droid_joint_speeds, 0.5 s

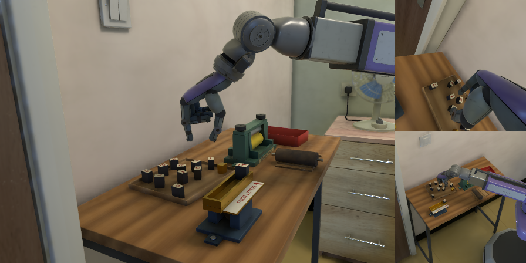R joints 8 99 84 -17 -67 25, 698 -126 120, -4 -3 -100, 85 -52 -1, 15, tips 15 23 122, 15 72 123, 6 34 83, -8 31 77, -18 32 67. Torso joints 532. Base. Camera 915 475 285, -32 -92 -24, -94 34 -4

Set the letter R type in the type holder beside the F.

[0.31, -0.19, 0.050, 0.51, 0.30, -0.75, 0.84, 0.000, 0.000, 0.000, 0.000, 0.000, 0.000, 0.001, 0.002, 0.005, 0.000, 0.000, 0.000, 0.000, 0.001, 0.005, 0.000, 0.000, 0.000, 0.000]
